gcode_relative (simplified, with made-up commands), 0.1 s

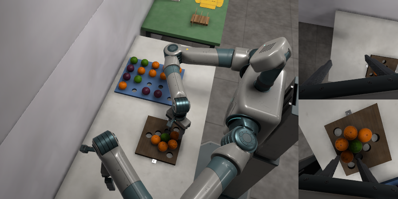R 346 116 866, 0 1 -100, 92 -40 0, 67. L 502 505 1073, 0 0 -100, 41 -91 0, 128. Camera 244 782 2079, 21 -54 -81, -92 -40 2

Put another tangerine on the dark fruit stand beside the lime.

T1 G91 G1 X6.4 Y-19.5 Z7.8
